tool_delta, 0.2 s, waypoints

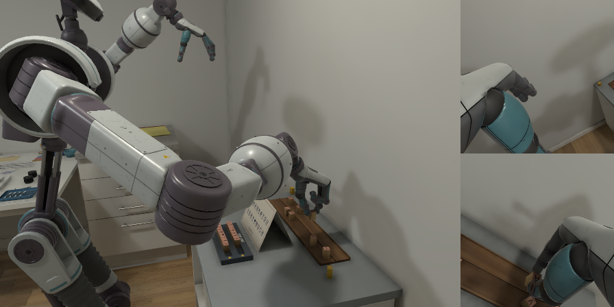R 247 502 983, 3 100 1, 97 -4 22, 3, tips 21 40 153, 24 73 155, 9 54 85. L -152 35 1559, 0 100 0, -97 0 -22, 119, tips 21 14 152, 30 -130 154, 6 -130 154. Base. Camera 619, -1 30 95, 100 3 0

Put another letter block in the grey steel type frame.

R500492434501500486497t502512497i502487496m500500496 L500500500 B500500500
